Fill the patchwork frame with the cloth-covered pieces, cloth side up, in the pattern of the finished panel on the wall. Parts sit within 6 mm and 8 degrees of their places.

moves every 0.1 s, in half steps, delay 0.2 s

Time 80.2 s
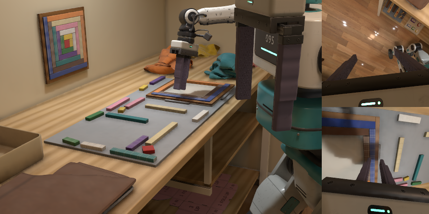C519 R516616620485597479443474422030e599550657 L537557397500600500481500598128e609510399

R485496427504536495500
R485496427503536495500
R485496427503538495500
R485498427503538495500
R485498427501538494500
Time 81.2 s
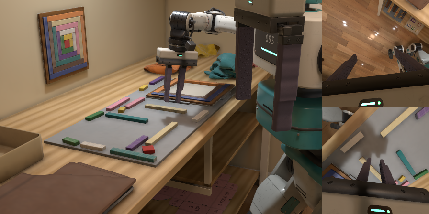C519 R508614580488599497403487477030e550558651 L537557397500600500481500598128e609510399

R485502427501536494500
R485504427501536494500
R487504428498538495500
R487504428498538495500
R484506429498536495500
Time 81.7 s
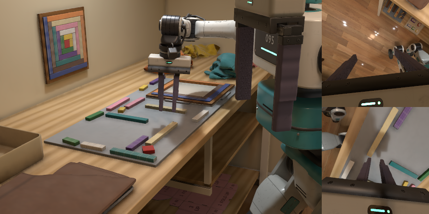C519 R503615560494600501401494513030e526561633 L537557397500600500481500598128e609510399

R484508429496534494500
R487508441496530494500
R491508458497522497500
R495504478498512499500
hold
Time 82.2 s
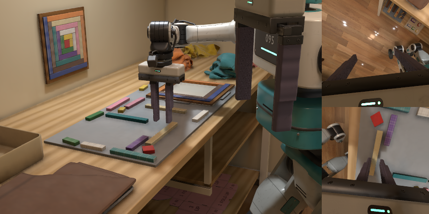C519 R500617542500600500410500543030e514564615 L537557397500600500481500598128e609510399

hold
R500500500
R500504500
R500522500
R502542501499498502500
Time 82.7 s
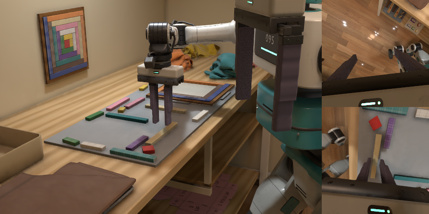C519 R499617540500600500411501546030e513564612 L537557397500600500481500598128e609510399

R501540503
R499528502
R500512500
hold
R500500500
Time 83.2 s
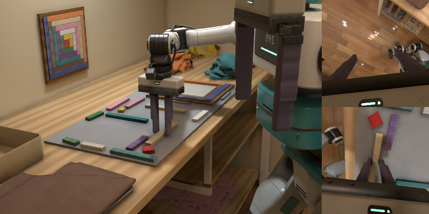C519 R499626540500600499411500546030e514568613 L537557397500600500481500598128e609510399

R500500500500500500484
hold
hold
hold
hold
hold
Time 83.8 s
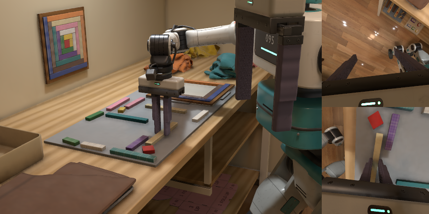C519 R499626540500600499411500546020e514568613 L537557397500600500481500598128e609510399

R500480500500500500491
R500462504
R502462525
R505470551
R511478578
R513484596
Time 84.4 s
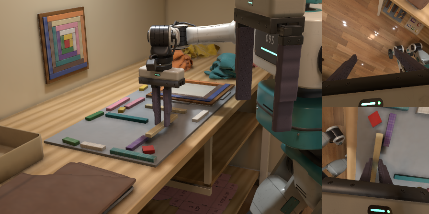C519 R500619544499600499411500546020e515566615 L537557396500600500481500598128e609510399

R514490603
R515494606
R513496605
R514496603
R513498605
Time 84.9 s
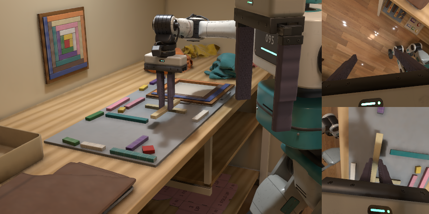C519 R503615571499600499411500546020e531562637 L537557397500600500481500598128e609510399

R513498605
R513498605
R513500605
R513502605
R514502603e581480520
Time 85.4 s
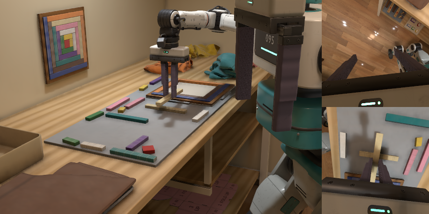C519 R507615600500600499411500546020e556557654 L537557397500600500481500598128e609510399

R513502605e574486512
R513504605e567488507
R513504605
R513506605
R513508605
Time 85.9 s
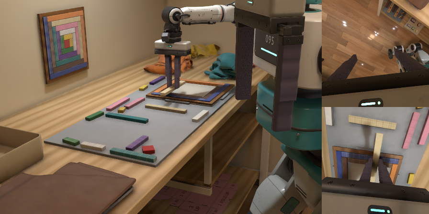C519 R511616629500600499411500546020e579552658 L537557397500600500481500598128e609510400

R513508601502498501500
R510506584
R507506561e513504500
R505504533
hold
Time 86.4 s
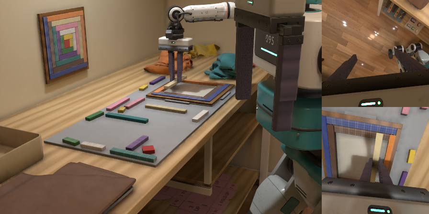C519 R514618655500600499411500545020e589549658 L537557397500600500481500598128e609510400

hold
hold
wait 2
R498500499
hold
hold
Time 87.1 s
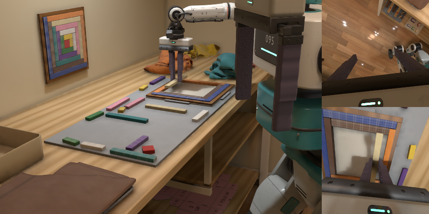C519 R515618658500600500411500545020e590549658 L537557397500600500481500598128e609510400

hold
R504514502505500498500
R505524504509502495500
R501518498506502496500
R497510492503500499500
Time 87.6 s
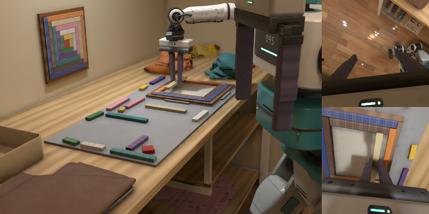C519 R515620658501600502411500545020e590549658 L537557397500600500481500598128e609510400

R498512495497498503500
R499518497491500505510
R498514499492500503500
R500508500
hold
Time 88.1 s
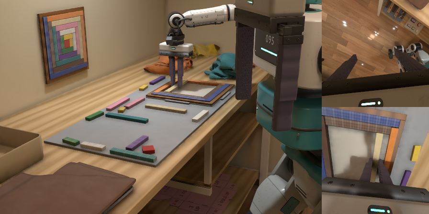C519 R515624658500600501411500546020e589549658 L537557397500600500481500598128e609510400

hold
hold
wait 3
R500498500504500506500
R500496500509500515500
R501496498510500518500
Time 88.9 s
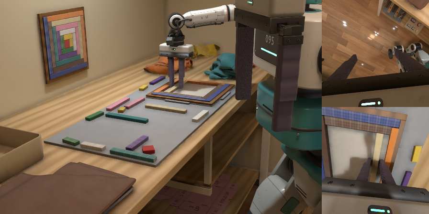C519 R515625658500600500411500545030e590549658 L537557397500600500481500598128e609510400

R500496500508500517500
R499496502508500517500
R499496502508500517500
R497496501510500518500
R495498502508500517500
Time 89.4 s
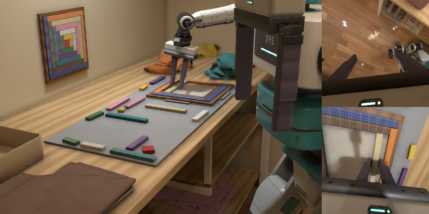C519 R515624658485599508412483545030e599547656 L537557397500600500481500598128e609510400

R486498507504500511500
R474498512
R474500512
R482502510
hold
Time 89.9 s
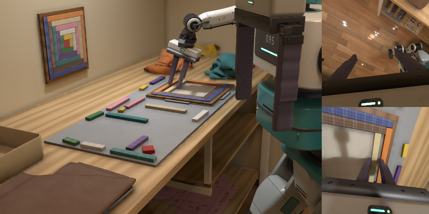C519 R512623660473596513415470543030e603546655 L537557397500600500481500598128e609510400

hold
R497500501
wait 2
R503498497
R509494495
R513480495e515502496
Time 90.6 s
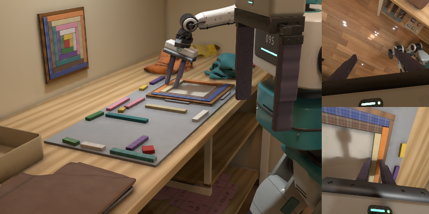C519 R509623661474596513415471543030e601547656 L537557397500600500481500598128e609510400

R512468492500502500500e512506497
R505474485499510497500
R497484472497518497500
R494492460498528495500
R493492453496534494500
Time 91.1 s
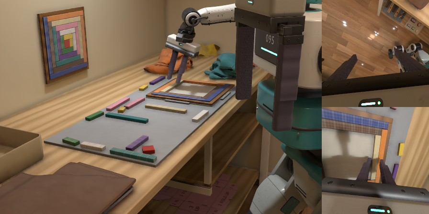C519 R512617657475596514417472548030e603547656 L537557397500600500481500598128e609510399

R492492450496536494500
R493494448495538496500
R493496448494538495500
R493498448494536495500
R492498450495536496500
